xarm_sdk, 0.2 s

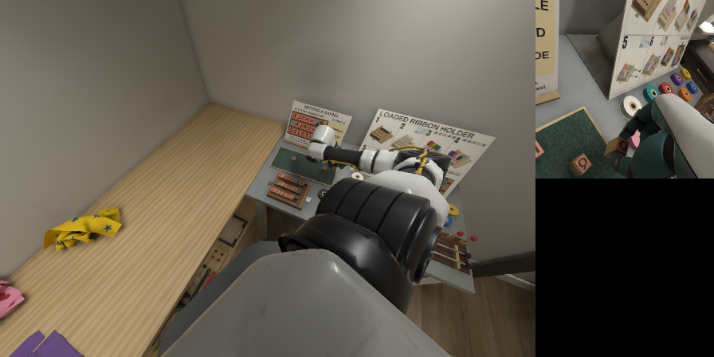R 200 -642 84, 0 -1 -100, -66 -75 0, 5, tips 15 33 124, 16 63 125, 6 44 63, -10 41 57, -22 41 52. Base. Head -44 55. Camera 41 -58 737, 41 -39 -82, -70 -71 0
arm.set_servo_cartesian([199.8, -641.6, 84.4, 179.8, -0.5, -41.4])
arm.set_gripper_position(43)
arm.move_thumb(15.2, 33.4, 123.9)
arm.move_index(16.2, 62.8, 125.2)
arm.move_middle(6.2, 43.8, 63.2)
arm.move_ring(-9.7, 40.7, 56.9)
arm.move_little(-21.7, 40.9, 51.6)
base.move(0.0, 0.0, 0.0)
head.move(-44.4, 55.3)

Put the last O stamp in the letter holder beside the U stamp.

arm.set_servo_cartesian([203.7, -579.1, 88.1, 179.9, 0.0, -31.2])
arm.set_gripper_position(0)
arm.move_thumb(16.9, 48.7, 118.6)
arm.move_index(18.2, 47.8, 120.3)
arm.move_middle(6.2, 44.7, 62.3)
arm.move_ring(-9.7, 41.3, 56.5)
arm.move_little(-21.4, 40.9, 51.3)
base.move(0.2, 0.2, 0.0)
head.move(-44.2, 55.3)
